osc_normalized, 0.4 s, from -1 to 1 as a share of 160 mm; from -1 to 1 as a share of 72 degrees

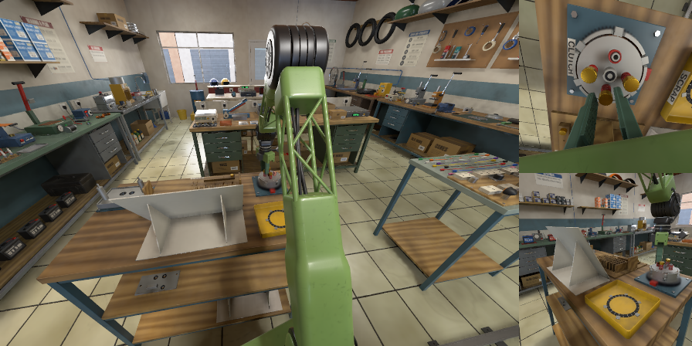R 791 -179 95, 0 0 -100, -98 -22 0, 28. Base. Head -22 32. Camera 23 161 623, 78 -31 -54, -37 -93 0

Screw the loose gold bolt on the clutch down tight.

[0.004, -0.001, -0.004, 0.000, 0.000, 0.495, 0.47, 0.000, 0.000, 0.000, 0.000, 0.000]
